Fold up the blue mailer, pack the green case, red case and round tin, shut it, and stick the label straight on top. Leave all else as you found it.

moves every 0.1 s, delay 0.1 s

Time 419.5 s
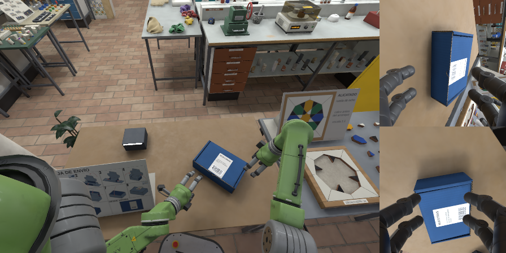C552 R575663323475597503431485429060t518462646i518538647m482538646r482462646e561620252 L504676307545561565535421550079t518548647i518452647m482452647r482547647e414623224

R526489496500503505500
hold
R502499499
hold
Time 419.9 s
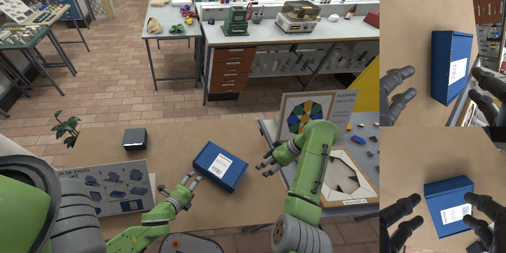C552 R581660322471596504430482431060t518462646i518538647m482538646r482462646e564617253 L504676307545562565535421550079t518548647i518452647m482452647r482547647e413623224

hold
hold
hold
R500500500
hold
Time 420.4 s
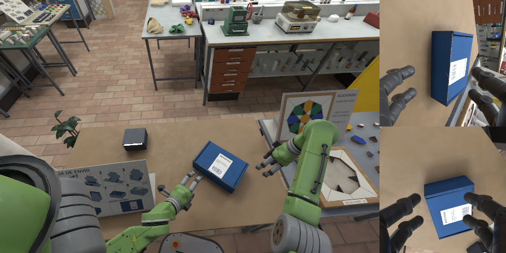C552 R581660322471596504430482431060t518462646i518538647m482538646r482462646e564617253 L504676307545562565535421550079t518548647i518452647m482452647r482547647e414623224

R500500500
hold
hold
hold
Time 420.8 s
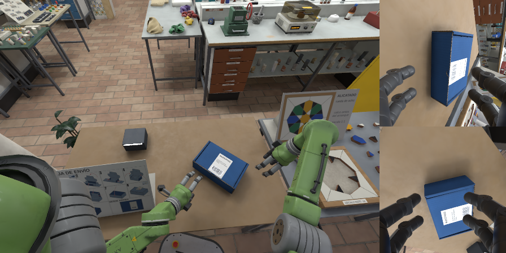C552 R581661322471596504430482431060t518462646i518538647m482538646r482462646e564617253 L504676307545562565535421550079t518548647i518452647m482452647r482547647e414623224

hold
hold
hold
hold
